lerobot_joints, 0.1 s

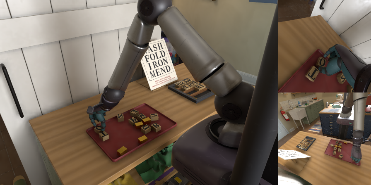R joints -16 49 6 104 42 -13 -38, 564 192 35, -1 0 -100, 98 22 -1, 24, tips 15 19 125, 15 74 125, 7 43 74, -10 40 66, -21 39 60. Torso joints 748. Base. Camera -162 501 636, 70 -52 -49, -62 -79 -3
{"j1.pos": -15.9, "j2.pos": 48.9, "j3.pos": 6.4, "j4.pos": 103.8, "j5.pos": 42.2, "j6.pos": -12.6, "j7.pos": -38.5, "grip.pos": 25, "thumb_x.pos": 15.2, "thumb_y.pos": 19.1, "thumb_z.pos": 124.5, "index_x.pos": 14.9, "index_y.pos": 74.0, "index_z.pos": 125.0, "middle_x.pos": 6.6, "middle_y.pos": 43.2, "middle_z.pos": 73.8, "ring_x.pos": -9.9, "ring_y.pos": 40.1, "ring_z.pos": 65.8, "little_x.pos": -21.3, "little_y.pos": 38.9, "little_z.pos": 59.6, "t1.pos": 747.9, "forward.pos": 0.0, "left.pos": 0.0, "turn_left.pos": 0.0}

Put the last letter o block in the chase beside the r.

{"j1.pos": -13.9, "j2.pos": 50.0, "j3.pos": 9.1, "j4.pos": 103.7, "j5.pos": 43.7, "j6.pos": -14.3, "j7.pos": -41.4, "grip.pos": 18, "thumb_x.pos": 15.2, "thumb_y.pos": 24.0, "thumb_z.pos": 124.5, "index_x.pos": 14.9, "index_y.pos": 70.1, "index_z.pos": 126.0, "middle_x.pos": 6.6, "middle_y.pos": 43.2, "middle_z.pos": 73.1, "ring_x.pos": -9.9, "ring_y.pos": 40.0, "ring_z.pos": 65.7, "little_x.pos": -20.7, "little_y.pos": 39.1, "little_z.pos": 59.2, "t1.pos": 747.2, "forward.pos": -0.1, "left.pos": -0.2, "turn_left.pos": 0.0}
